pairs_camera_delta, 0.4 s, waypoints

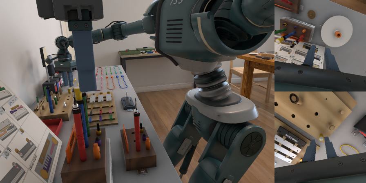R -353 -39 1060, 6 95 31, -88 -10 47, 24. L -67 -18 275, 3 95 31, 24 30 -92, 27. Base. Camera 354, -5 -95 -30

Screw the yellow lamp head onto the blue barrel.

R: position x=-2 y=+26 z=+10 rotation rx=+0.0 ry=-0.4 rz=-0.1 | L: position x=+0 y=+0 z=+0 | base forward=+0 left=+0 turn_left=+0.0
